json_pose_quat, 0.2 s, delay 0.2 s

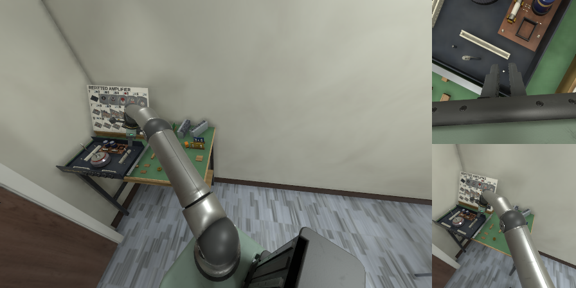R 772 -102 83, 20 35 -91, 87 -50 0, 14. Camera -18 85 688, 43 -57 -70, -80 -60 0
{"arm": {"position": [0.772, -0.102, 0.083], "rotation": [0.102, -0.847, -0.490, -0.180], "gripper": 0.014}}

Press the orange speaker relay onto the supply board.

{"arm": {"position": [0.730, -0.145, 0.083], "rotation": [0.130, -0.766, -0.609, -0.160]}}
